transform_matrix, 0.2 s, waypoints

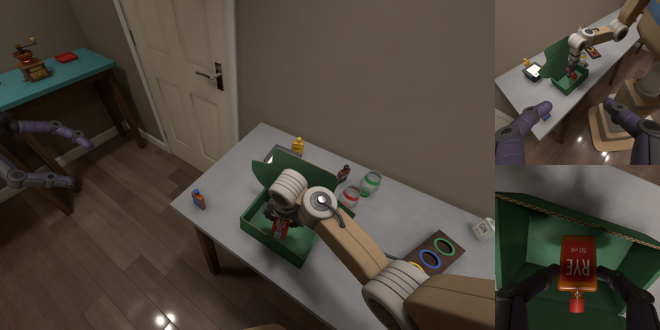R 412 -187 953, 17 -11 -98, 53 85 0, 45, tips 0 -30 146, 0 31 146. L 402 215 1319, -6 -80 -60, -100 7 1, 68, tips 0 42 147, 0 -42 147. Base. Head -11 48. Camera 93 -14 1595, 66 -13 -74, -20 -98 0
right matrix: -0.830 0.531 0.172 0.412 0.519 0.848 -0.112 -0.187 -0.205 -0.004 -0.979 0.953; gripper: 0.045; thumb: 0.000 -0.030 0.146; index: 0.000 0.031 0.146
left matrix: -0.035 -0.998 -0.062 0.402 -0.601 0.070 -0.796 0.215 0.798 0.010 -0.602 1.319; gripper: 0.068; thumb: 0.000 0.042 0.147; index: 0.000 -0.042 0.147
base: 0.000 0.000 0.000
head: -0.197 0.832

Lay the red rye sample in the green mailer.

right matrix: -0.827 0.533 0.179 0.416 0.522 0.846 -0.108 -0.190 -0.209 0.005 -0.978 0.908; gripper: 0.030; thumb: 0.000 -0.018 0.143; index: 0.000 0.012 0.142
left matrix: -0.036 -0.997 -0.061 0.403 -0.602 0.070 -0.796 0.216 0.798 0.009 -0.603 1.319; thumb: 0.000 0.043 0.146
